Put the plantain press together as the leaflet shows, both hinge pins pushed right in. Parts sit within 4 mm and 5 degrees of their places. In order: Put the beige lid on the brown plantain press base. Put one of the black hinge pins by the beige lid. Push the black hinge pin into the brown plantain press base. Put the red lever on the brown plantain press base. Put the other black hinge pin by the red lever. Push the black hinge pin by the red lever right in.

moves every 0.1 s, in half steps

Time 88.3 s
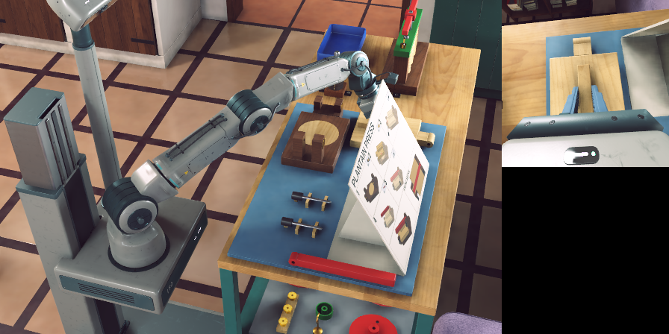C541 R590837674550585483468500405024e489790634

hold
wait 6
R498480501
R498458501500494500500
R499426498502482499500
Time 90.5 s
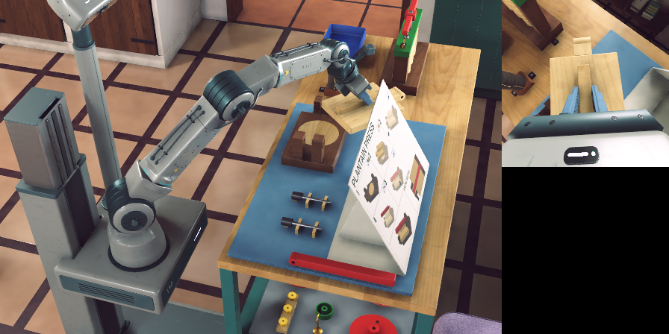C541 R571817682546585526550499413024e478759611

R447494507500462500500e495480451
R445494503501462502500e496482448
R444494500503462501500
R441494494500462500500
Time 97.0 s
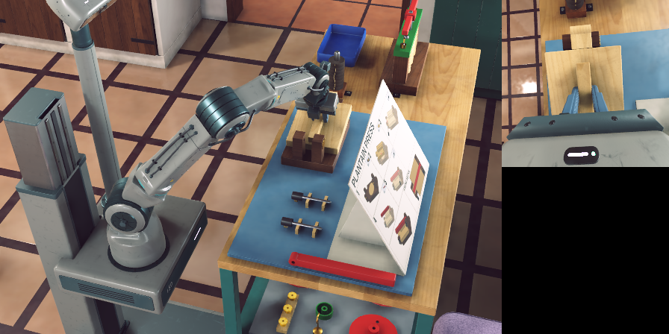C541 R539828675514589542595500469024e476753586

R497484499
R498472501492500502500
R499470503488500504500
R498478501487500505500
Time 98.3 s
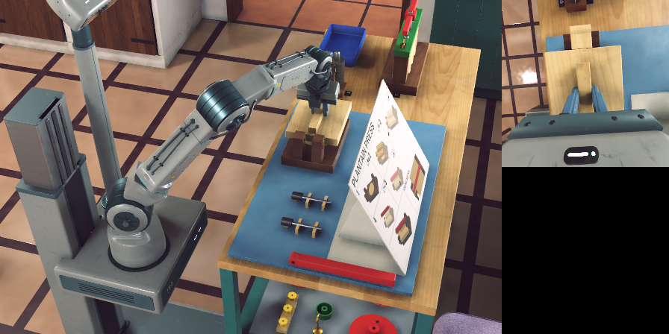C541 R539823675510595531595500468024e476753592

R501508502
R500506500
R499506498
R498512496
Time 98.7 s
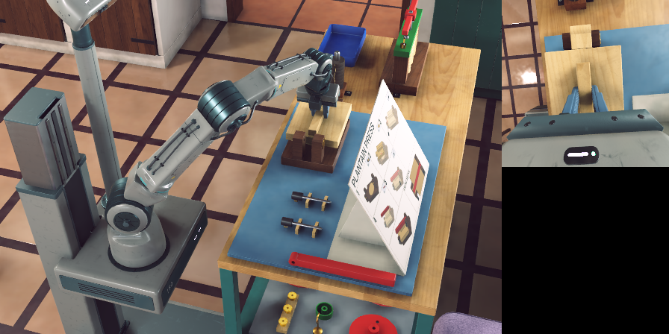C541 R539825676511594531595500468024e476753593

R498520496
R497526495
R499528494
R497528495
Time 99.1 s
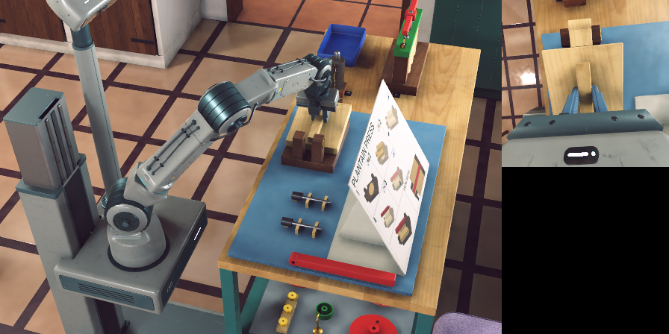C541 R539828675511594532595499468024e477753592

R497528495
R497530495
R497530495
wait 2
R499512498498500501500
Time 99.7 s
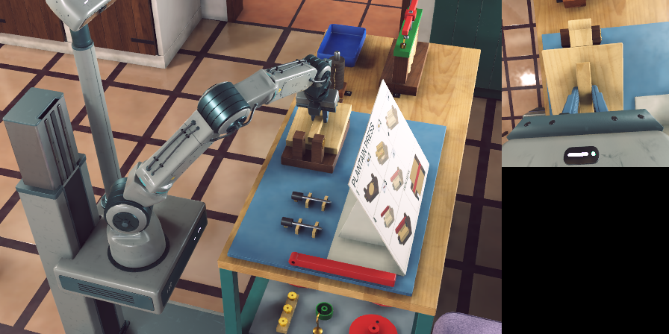C541 R539829675512594533595499468024e477753592

R500496500e504504494
R498490501e503504496
R498486501e501500502
R496490502e497496504
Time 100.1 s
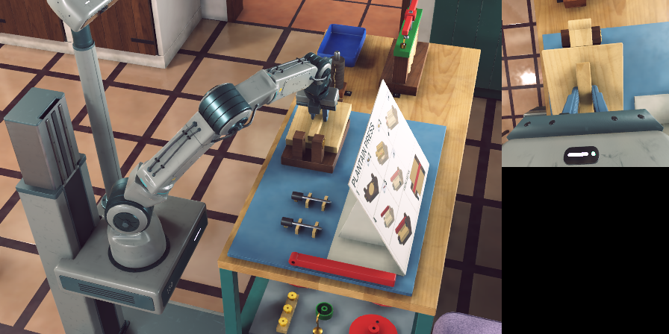C541 R539827675511594532595499468024e477754591

R497496499498500501500e499498503
R498502496496500502500e503502505
R498504496495500503500e504502507
R498508496492500502500
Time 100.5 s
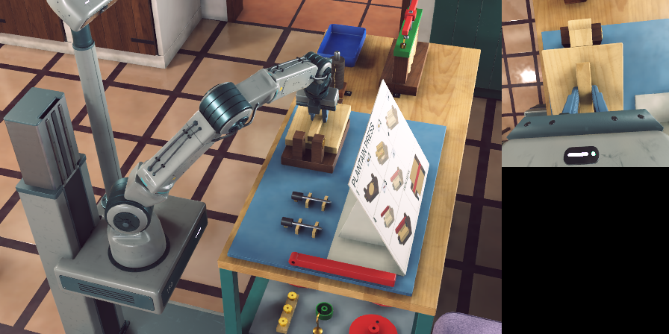C541 R538828675510595529595500468024e477754592

R498510496490500503500
R498512496488500504500
R499510494488500504500
R498508496
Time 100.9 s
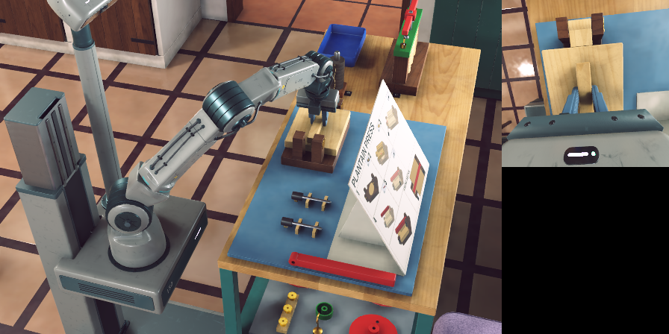C541 R538831674507598521595500468024e479756596

R499506498496500502500
hold
hold
hold
R500502500500500500518
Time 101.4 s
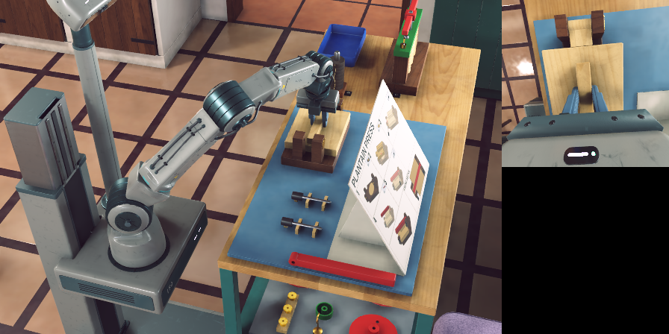C541 R538832674507598520595500468024e479756597

hold
hold
hold
R498492496501500502504
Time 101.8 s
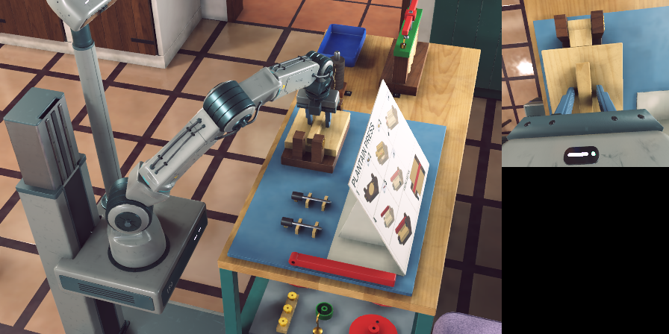C541 R538832674507598520595499468042e479756597

R496472493
R496456488502508499500
R494450483504522498500
R490454476505534497500
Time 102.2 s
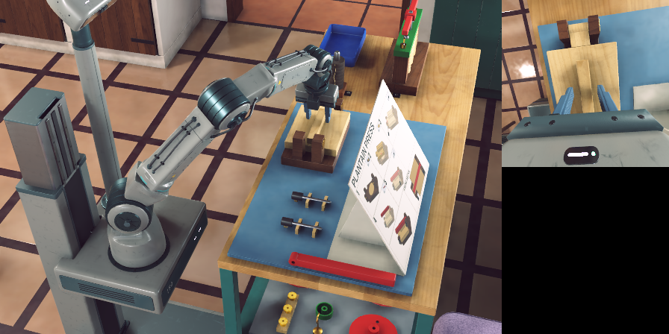C541 R537825672509597521593500462046e475752595

R487460466505538497500
R482464460505538497500
R481468449507538496500
R479474441506540495500
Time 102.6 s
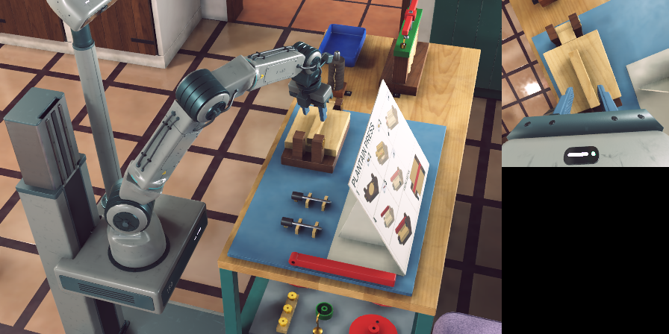C541 R534817664517596522579500438046e463743591

R478478435504540495500
R476484431504540495500
R476490427504538495500
R476496422504538494500
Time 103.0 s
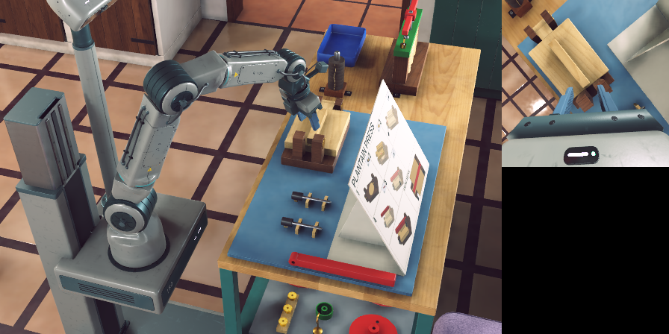C541 R529814650527594519558500419046e446735588

R479502423502538495500
R480508425502540495500
R482516429504540494500
R482524430504540494500
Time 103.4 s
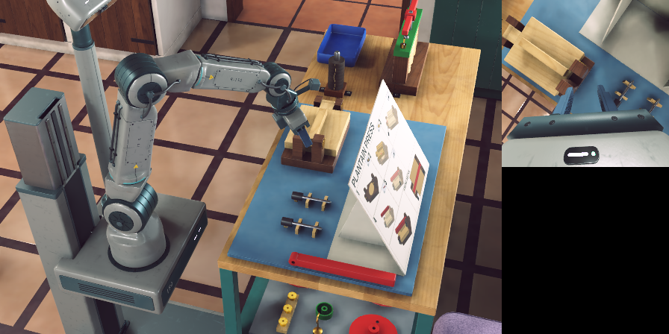C541 R525815635536593513533500406046e431731589

R483530437502538495500
R484538443499538494500
R485544449499538494500
R484548456499538494500
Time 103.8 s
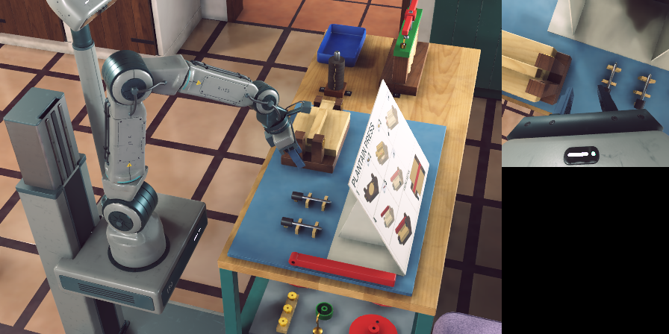C541 R521823623542591503506500400046e425730590

R484548461499540494500
R485544465499538494500
R485536467499536494500
R485526471499530494500
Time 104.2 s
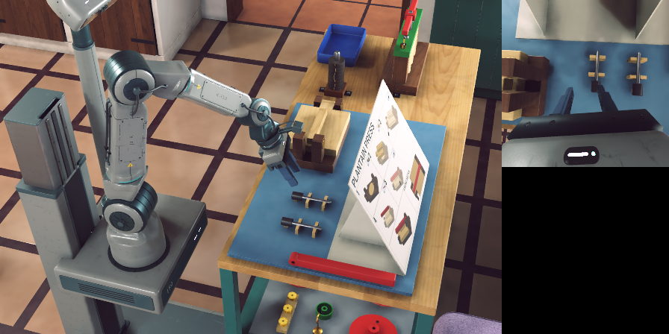C541 R518832615546588490480500402046e426730590

R488516477500524496500
R493508486499514498500
R499502494500506500500
hold
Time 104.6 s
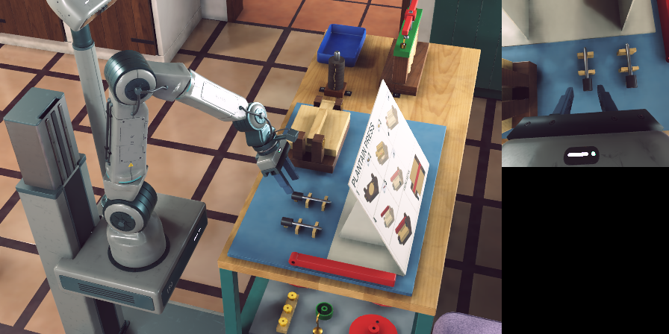C541 R517834612546587485469500405046e426730590

hold
hold
R505510493500502500500
R512522487
R516534487
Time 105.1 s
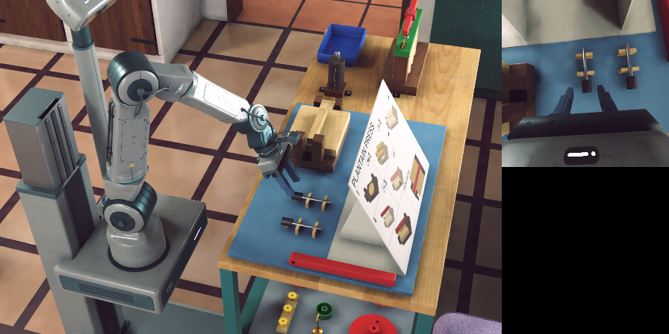C541 R518836610546587484468500405046e429730590

R513536491
R511534495
R508528498
R504518498
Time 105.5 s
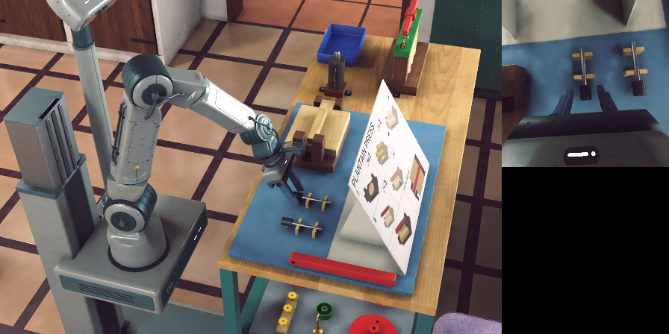C541 R521843609546587484468500405046e436732589

R499506498500502500500
hold
R500500500500500500460
R501500502500500500460
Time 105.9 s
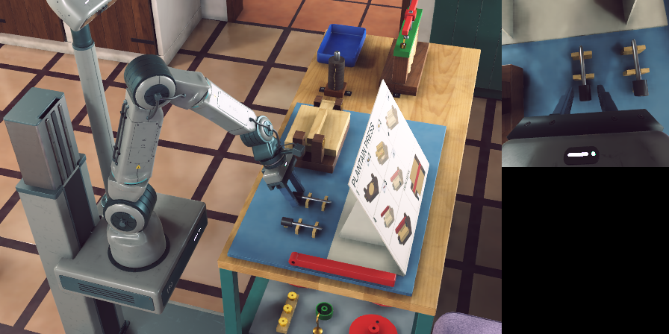C541 R521844609546587484467500406035e437732589

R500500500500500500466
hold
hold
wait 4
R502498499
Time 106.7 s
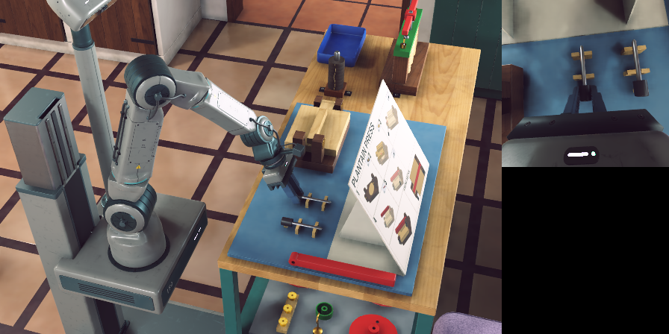C541 R521844609546587484467500406021e437732589

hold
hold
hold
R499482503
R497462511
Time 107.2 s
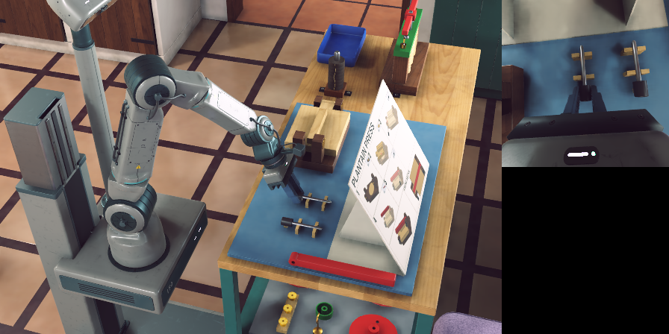C541 R521843609546587484467500406021e436732589

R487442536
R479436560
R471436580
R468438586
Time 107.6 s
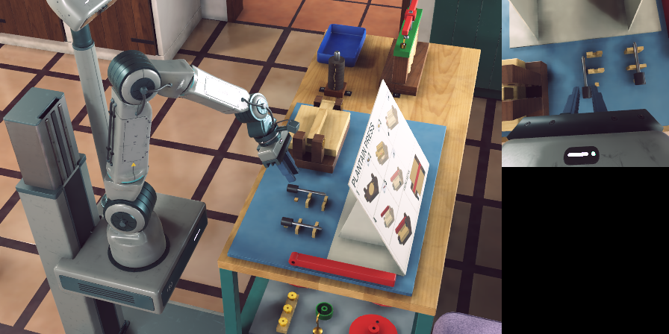C541 R517830620546587484467500406014e428730591

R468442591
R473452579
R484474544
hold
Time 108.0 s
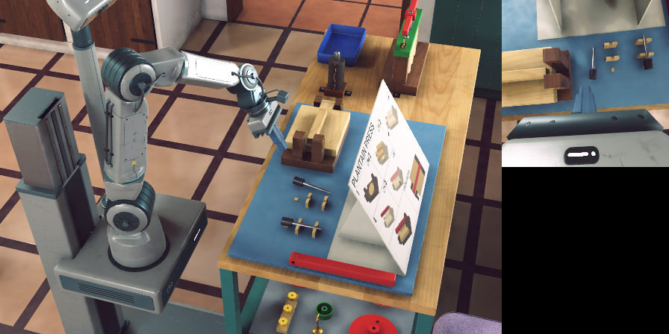C541 R512821635546587484467500406000e425730593

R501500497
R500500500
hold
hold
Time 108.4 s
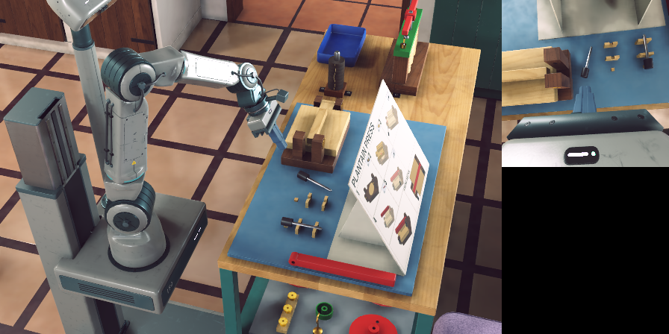C541 R511821635546587484467500406000e425730593

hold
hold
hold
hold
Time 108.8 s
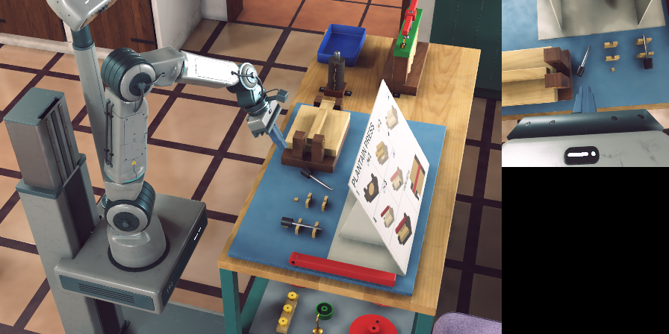C541 R511821635546587484467500406000e425730593

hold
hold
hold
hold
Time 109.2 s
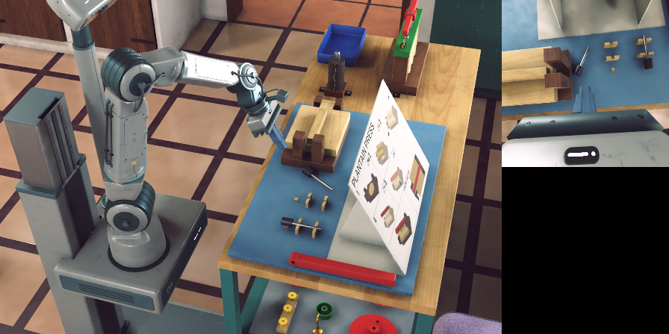C541 R511821635546587484467500406000e425730593

R501502497502504504536
R499502494503508510500
R497504486505514515500
R496506479508520521500
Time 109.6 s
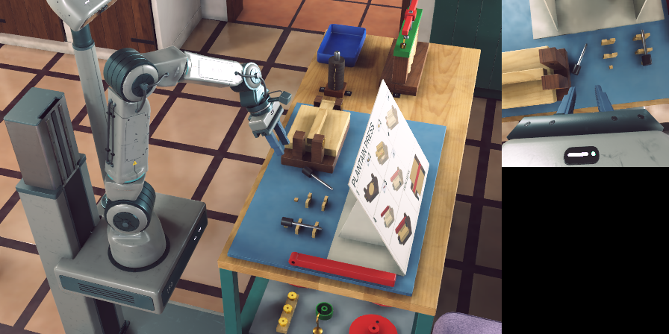C541 R511821634540590484462500407036e427730593

R506512468512522523500
R522518460512524523500
R547526460513524525500
R568532470515524524500
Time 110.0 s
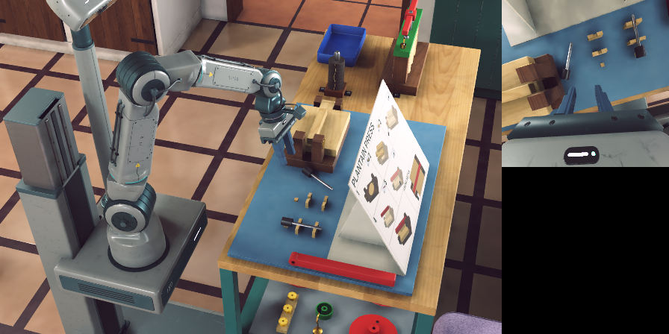C541 R515824627522597487447500415036e436732590

R584536480516524523500
R585536490515524521500
R577534501516522519500
R561530509515520517500
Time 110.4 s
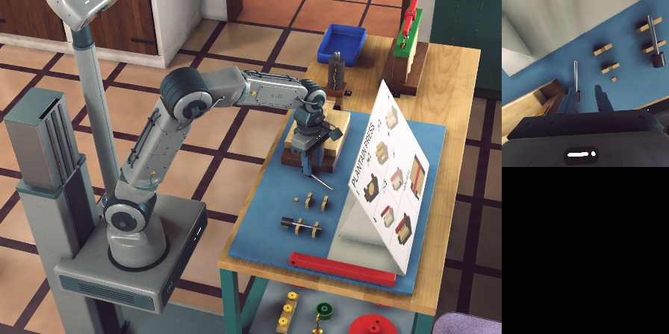C541 R532832624504600496434500425036e459741586

R539518505510516511500
R520510503508510507500
R507502501
hold
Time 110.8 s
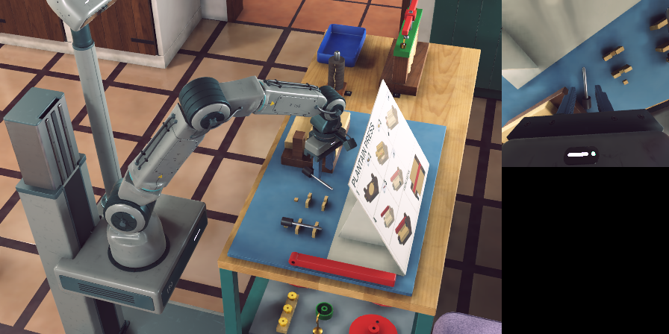C541 R537835625498600502428500431036e466745585

hold
hold
hold
R504514498500500500494
R506530495
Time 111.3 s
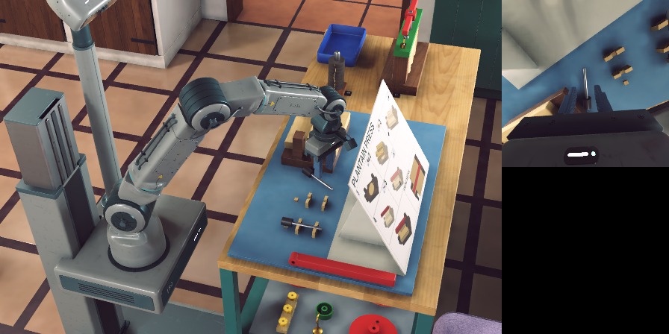C541 R538835625498600502428500431030e467746585

R504542495
R501542497
R500538500
R502532499
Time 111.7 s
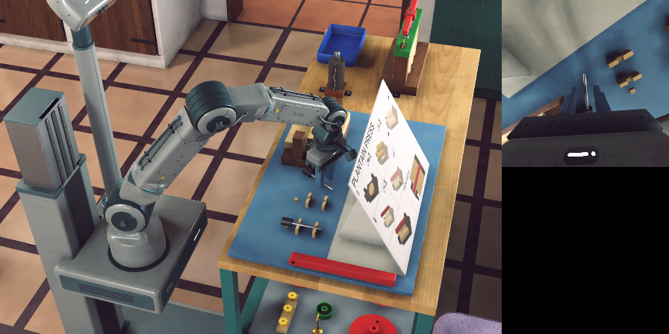C541 R539844624498600502428500431030e470748585

R500518500
hold
hold
R500500500500500500470
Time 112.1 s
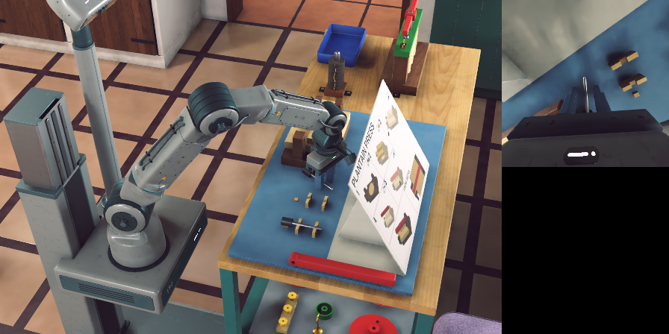C541 R539846624498600502428500431030e471749585

hold
hold
hold
hold
hold
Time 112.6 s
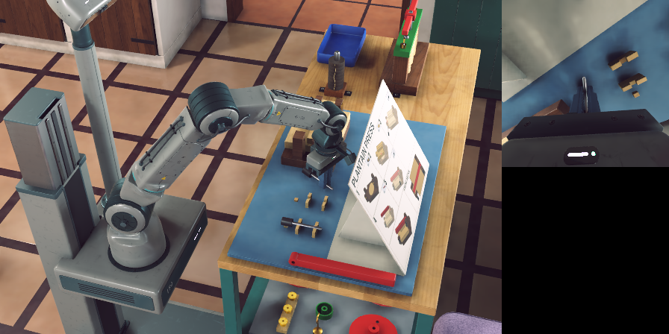C541 R539846624498600502428500431007e471749585

R499494498500494500500
R497488495500488500500
R495488491500480500500e496498484
R495492487500476500500
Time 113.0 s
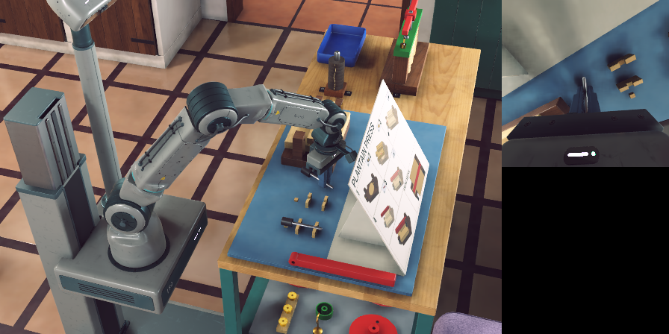C541 R538844623498600502434500425007e470748584

R495498485500472500500
R495498487500468500500
R495498491500466500500
R495500491500468500500
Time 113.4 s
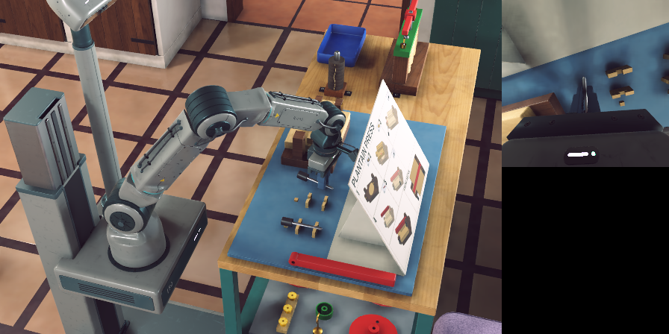C541 R537844621498600501452500412007e470748581

R495500494500468500500
R495500496500470500500
R495502496500476500500
R496506497500480500500
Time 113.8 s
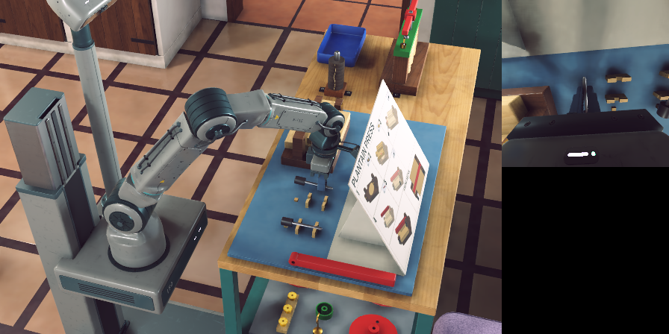C541 R536844620497600500471500404007e470748579

R498508496500486500500
R498510496500490500515
hold
R499502498500498500500
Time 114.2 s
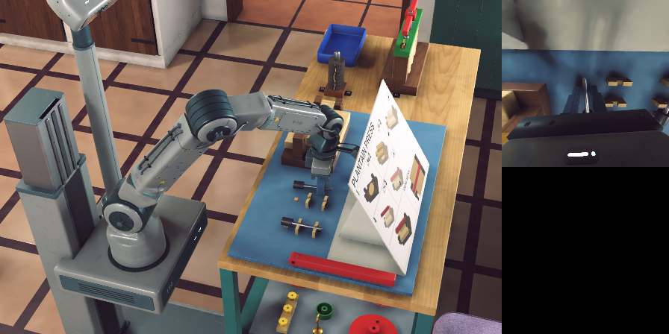C541 R536846619497600500479500402022e470749578

hold
R500498500
R500482500
R498466501500500496514
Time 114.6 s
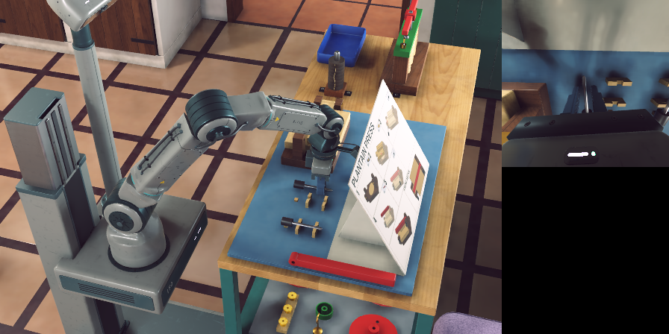C541 R536845619497600500479500402022e470748578

R491464500498500483500
R481470503494500471510
R463476507491500464500
R447480511493500463500
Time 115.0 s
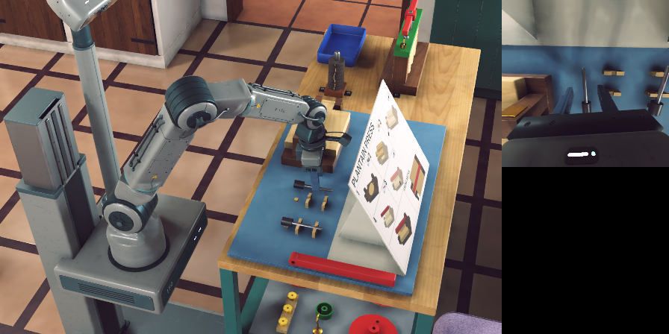C541 R532838620515599497479500402046e457740582

R435482513493500463500
R437484512493500468500
R448488513494500476500
R466492508497500486500
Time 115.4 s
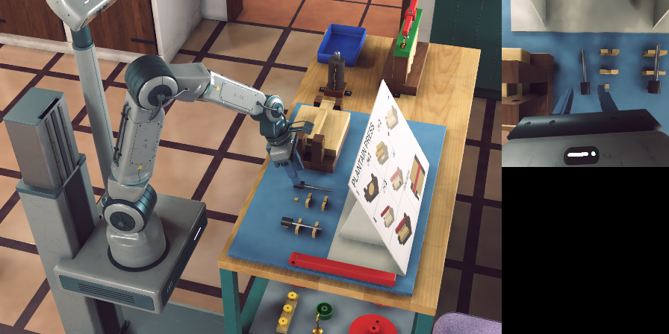C541 R520835622537593492479500402046e436732589

R483496502499500494500
hold
hold
hold
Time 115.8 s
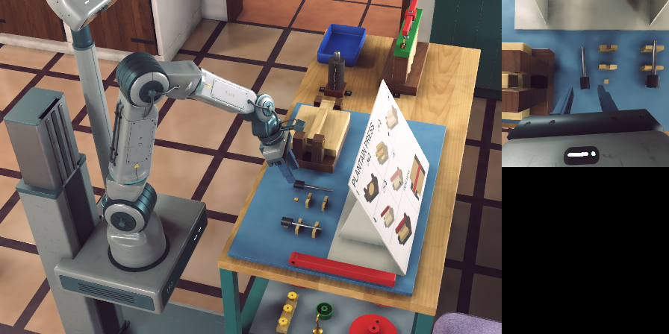C541 R518835623539591492479500402046e433731590

hold
R511512499499502498500
R519524497
R521536498
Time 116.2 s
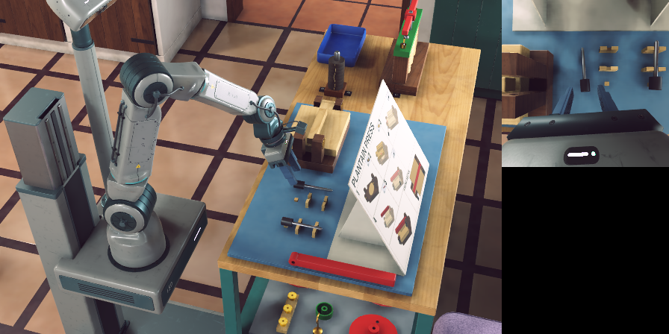C541 R520837622540591491478500402046e436732590

R514538497
R510536497
R508530498
R504518500
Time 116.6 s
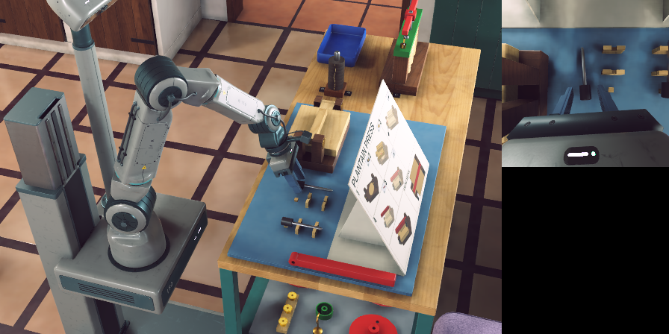C541 R522844622540591491478500402046e444734590

hold
hold
R500500500500500500460
R500500500500500500460
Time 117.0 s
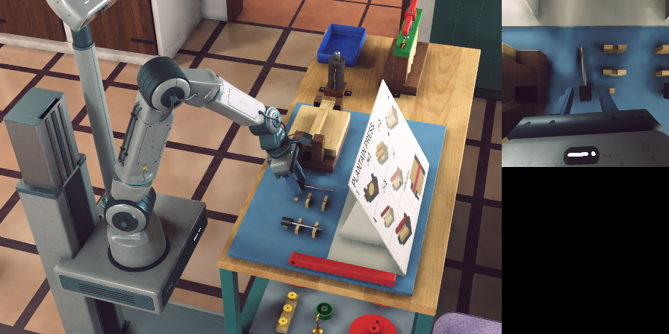C541 R523845622540591491478500402035e444734590

R500500500502500499465
hold
hold
hold
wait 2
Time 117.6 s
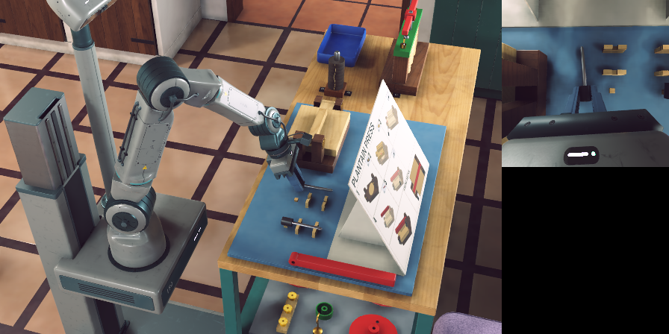C541 R523845622541591491478500402021e444734590

R498482501
R497460504499502498500
R488434515
R477422530499504498500
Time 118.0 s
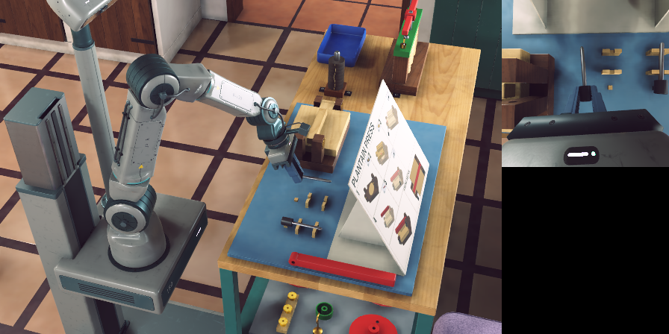C541 R521836624541591491477500403021e438733590

R465418545499504498500
R459420557
R457428569499502498500
R459436577499502498500
